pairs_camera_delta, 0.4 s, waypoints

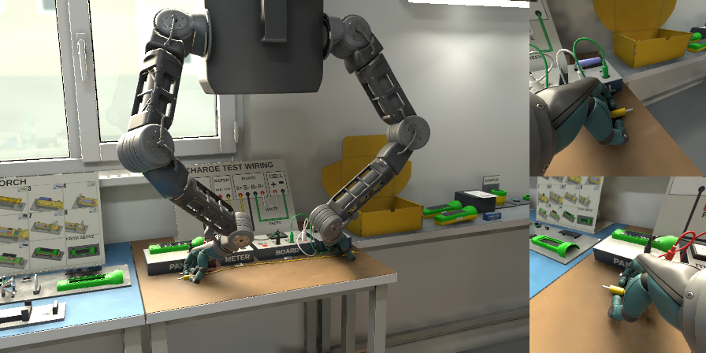R -216 295 1362, -44 89 -9, -49 -16 85, 12, tips 18 28 106, 17 66 107, 6 43 74, -10 40 66. L 269 255 1527, 53 81 27, 18 20 -96, 16, tips 18 -26 105, 17 -69 107, 6 -44 73, -10 -41 66. Base. Camera 543, -2 -98 -19

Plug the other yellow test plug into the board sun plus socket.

R: position x=+0 y=+3 z=+1 rotation rx=+0.0 ry=+0.0 rz=-0.1 grip=-6 thumb thumb_x=+0 thumb_y=+4 thumb_z=+1 index index_x=+1 index_y=-4 index_z=+1 middle middle_x=+0 middle_y=+0 middle_z=+0 ring ring_x=+0 ring_y=+0 ring_z=+0 | L: position x=+0 y=+3 z=+1 rotation rx=-0.1 ry=+0.0 rz=+0.1 grip=-4 thumb thumb_x=-1 thumb_y=-3 thumb_z=+1 index index_x=+0 index_y=+4 index_z=+1 middle middle_x=+0 middle_y=+0 middle_z=+1 ring ring_x=+0 ring_y=+0 ring_z=+0 | base forward=+0 left=+0 turn_left=+0.0
